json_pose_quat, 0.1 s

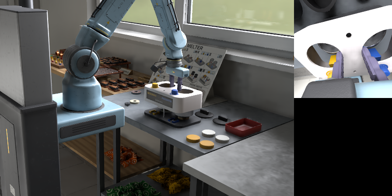R 467 -63 139, 1 0 -100, -1 -100 0, 36. Base. Camera -598 -1191 556, 61 74 -29, 78 -63 2
{"arm": {"position": [0.467, -0.063, 0.139], "rotation": [0.002, -1.000, 0.006, -0.003], "gripper": 0.036}, "base": [0.000, 0.000, 0.000]}

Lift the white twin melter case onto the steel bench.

{"arm": {"position": [0.467, -0.058, 0.180], "rotation": [0.002, -1.000, 0.015, -0.003], "gripper": 0.027}}
